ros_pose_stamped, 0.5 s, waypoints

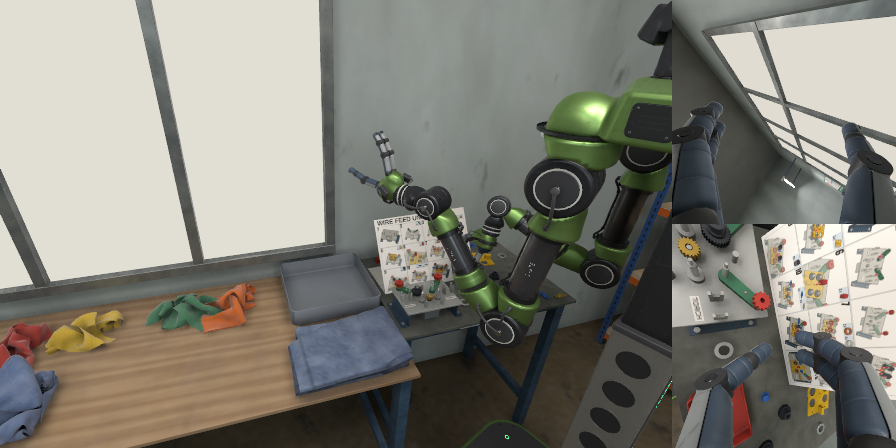R 469 -86 194, 59 10 -80, 77 -36 52, 26, tips 0 -22 145, 12 21 146, -12 21 146. L 560 325 631, 77 16 62, 60 13 -79, 126, tips 0 75 145, 12 -74 147, -12 -74 147. Base. Camera -204 973 924, 73 -52 -45, -58 -81 -1
right_pose: {position: {x: 0.4692, y: -0.0864, z: 0.1942}, orientation: {x: 0.774, y: 0.550, z: 0.284, w: 0.134}}
right_gripper: {position: 0.0256}
right_thumb: {thumb_x: 0.0000, thumb_y: -0.0220, thumb_z: 0.1454}
right_index: {index_x: 0.0115, index_y: 0.0206, index_z: 0.1465}
right_middle: {middle_x: -0.0115, middle_y: 0.0207, middle_z: 0.1463}
left_pose: {position: {x: 0.5596, y: 0.3251, z: 0.6310}, orientation: {x: -0.339, y: 0.276, z: -0.566, w: 0.699}}
left_gripper: {position: 0.1261}
left_thumb: {thumb_x: 0.0000, thumb_y: 0.0752, thumb_z: 0.1454}
left_index: {index_x: 0.0115, index_y: -0.0740, index_z: 0.1466}
left_middle: {middle_x: -0.0115, middle_y: -0.0740, middle_z: 0.1466}
base: {forward: 0.0000, left: 0.0000, turn_left: 0.000}

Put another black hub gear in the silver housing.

right_pose: {position: {x: 0.4820, y: -0.2425, z: 0.2049}, orientation: {x: 0.414, y: 0.851, z: 0.176, w: 0.269}}
right_gripper: {position: 0.0261}
right_index: {index_x: 0.0115, index_y: 0.0205, index_z: 0.1465}
right_middle: {middle_x: -0.0115, middle_y: 0.0212, middle_z: 0.1468}
left_pose: {position: {x: 0.5600, y: 0.3253, z: 0.6307}, orientation: {x: -0.339, y: 0.277, z: -0.565, w: 0.700}}
left_index: {index_x: 0.0115, index_y: -0.0741, index_z: 0.1465}
left_middle: {middle_x: -0.0115, middle_y: -0.0741, middle_z: 0.1465}
base: {forward: 0.0000, left: -0.0003, turn_left: -0.001}
